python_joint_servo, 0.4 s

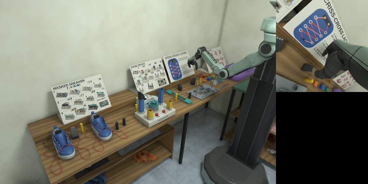R joints 101 40 78 -11 -77 -16, -106 -717 227, -34 2 -94, -6 -100 0, 45, tips 19 12 149, 19 100 150, 8 52 89, -13 48 79. Torso joints 702. Base. Camera 1539 422 952, -54 -70 -47, -79 62 -1
arm.servo_j([1.768, 0.692, 1.354, -0.188, -1.351, -0.284])
arm.gripper.move(0.045)
arm.move_thumb(0.019, 0.012, 0.149)
arm.move_index(0.019, 0.100, 0.150)
arm.move_middle(0.008, 0.052, 0.089)
arm.move_ring(-0.013, 0.048, 0.079)
torso.move(0.702)
base.move(0.000, 0.000, 0.000)

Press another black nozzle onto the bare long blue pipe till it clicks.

arm.servo_j([1.768, 0.698, 1.360, -0.188, -1.361, -0.287])
arm.move_thumb(0.019, 0.013, 0.149)
torso.move(0.659)
